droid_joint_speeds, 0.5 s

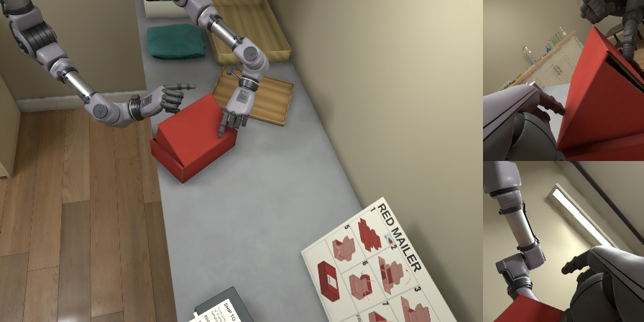R joints 4 -3 75 124 -56 -122, 520 5 174, 67 70 -25, 18 17 97, 79, tips 13 -19 119, 26 105 124, 5 44 74, -11 40 66, -27 37 60. L joints 44 -3 37 51 -67 -83, 634 87 88, 9 -24 -97, -33 91 -26, 69, tips 15 12 123, 25 -101 126, 5 -44 74, -11 -40 66, -27 -38 60. Torso joints 678. Base. Camera 1103 -559 986, -31 51 -80, 75 65 12

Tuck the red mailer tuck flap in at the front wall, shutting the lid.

[-0.26, -0.05, 0.39, -0.13, 0.05, 0.14, 0.22, 0.003, 0.004, 0.003, 0.000, 0.000, 0.000, 0.000, 0.000, 0.000, 0.000, 0.000, 0.000, 0.000, 0.000, 0.000, 0.01, 0.00, -0.01, 0.00, 0.00, 0.00, 0.44, 0.000, 0.000, 0.000, 0.000, 0.000, 0.000, 0.000, 0.000, 0.000, 0.000, 0.000, 0.000, 0.000, 0.000, 0.000, 0.000, 0.000, 0.000, 0.000]
